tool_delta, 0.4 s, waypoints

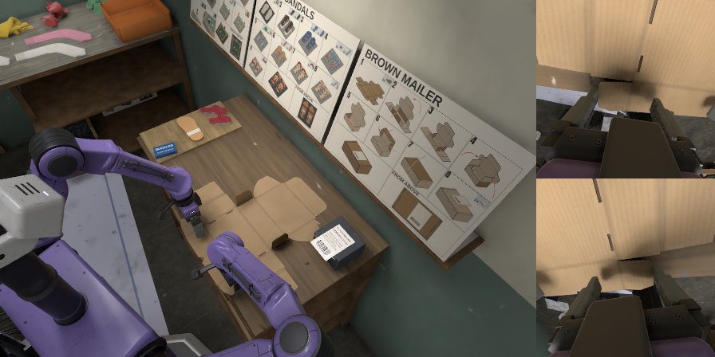R -128 1032 446, -6 99 8, 58 10 -81, 94. L -263 1032 635, 6 99 -9, 57 -10 -81, 94. Base. Camera 1884, -1 78 62, 100 1 0

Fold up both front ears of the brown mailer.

R501484468528500500500 L501516469473500500500 B500500500
